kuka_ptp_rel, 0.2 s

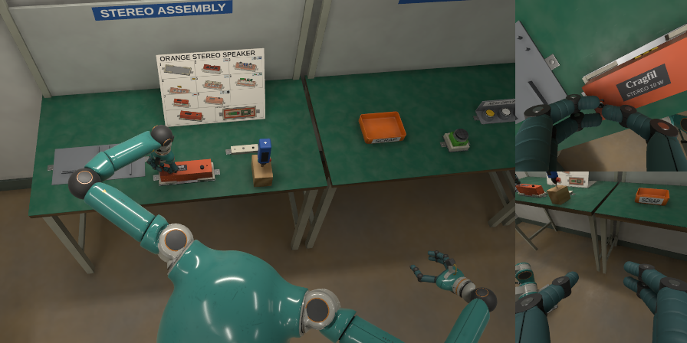R joints 144 132 -123 89 149 -71 6, 428 -506 128, 47 66 -58, 82 -57 0, 62, tips 0 -40 145, 12 39 147, -12 39 147. L joints 123 115 -99 116 -84 83 -63, 405 475 66, -1 11 -99, 3 -99 -11, 0, tips 0 10 129, 12 -10 131, -12 -6 129. Torso joints 346. Base. Camera -320 -147 1591, 49 17 -86, 40 -91 5

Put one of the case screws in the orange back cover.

R: GRIP(62.1)
L: PTP_REL {A1 -0.14, A2 -0.02, A3 -0.08, A4 0.10, A5 -0.09, A6 -0.22, A7 0.10}
L: GRIP(0.0)
